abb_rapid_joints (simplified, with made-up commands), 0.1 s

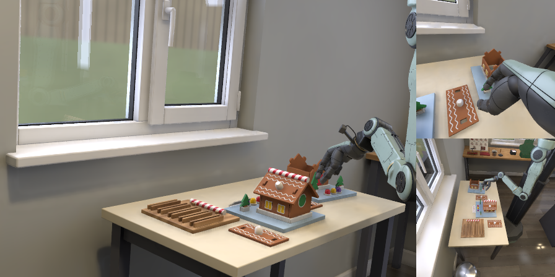R joints 82 -12 124 24 -73 9, 266 -379 94, 47 8 -88, 17 -98 1, 18, tips 20 31 148, 20 82 150, 8 52 89, -13 48 80. Torso joints 688. Base. Camera 524 1464 501, 8 -98 -17, -99 -9 8
MoveAbsJ [81.8,-12.1,123.7,24.5,-72.9,8.9], v10, fine, tool0;
g_MoveTo 17.6;
Set_thumb [19.6,30.5,148.4];
Set_index [20.3,82.2,150.0];
Set_middle [8.1,52.2,89.3];
Set_ring [-13.3,48.4,79.6];
Set_torso [687.8];
Set_base [0.0,0.0,0.0];

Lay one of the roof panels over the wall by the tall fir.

MoveAbsJ [73.3,-14.6,123.7,17.8,-67.4,17.4], v400, fine, tool0;
g_MoveTo 17.7;
Set_thumb [19.8,30.3,148.4];
Set_index [20.0,82.1,150.0];
Set_middle [8.1,52.2,89.1];
Set_ring [-13.2,48.5,79.9];
Set_base [0.2,0.0,0.0];
